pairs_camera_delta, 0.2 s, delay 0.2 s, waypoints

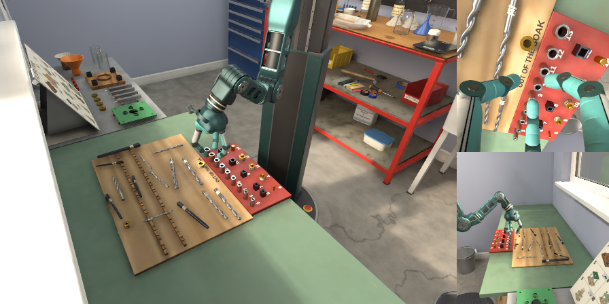R -49 -3 946, 0 79 61, 94 -21 27, 38, tips 0 -28 152, 23 13 152, -24 14 152. Base. Camera 657, 1 -80 -60

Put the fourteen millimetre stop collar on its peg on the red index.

position x=-53 y=-15 z=+31 rotation rx=-0.8 ry=+2.6 rz=+3.6 grip=-1 thumb thumb_x=+0 thumb_y=+0 thumb_z=+0 index index_x=+0 index_y=+0 index_z=+0 middle middle_x=+0 middle_y=+0 middle_z=+0 | base forward=+0 left=+0 turn_left=+0.1
